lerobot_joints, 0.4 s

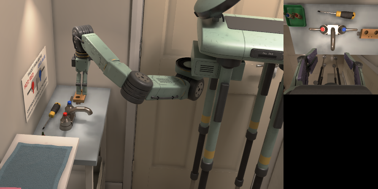R joints -60 107 72 103 70 103 126, 685 38 198, 1 0 -100, 9 -100 0, 80. Torso joints 620. Camera 331 1394 954, 6 -87 -49, -99 -10 6
{"j1.pos": -59.6, "j2.pos": 106.7, "j3.pos": 72.0, "j4.pos": 103.2, "j5.pos": 69.5, "j6.pos": 102.5, "j7.pos": 126.1, "grip.pos": 67, "t1.pos": 619.6}

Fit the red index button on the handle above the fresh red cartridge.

{"j1.pos": -59.5, "j2.pos": 106.7, "j3.pos": 71.9, "j4.pos": 103.2, "j5.pos": 69.2, "j6.pos": 102.7, "j7.pos": 125.9, "grip.pos": 67, "t1.pos": 619.7}
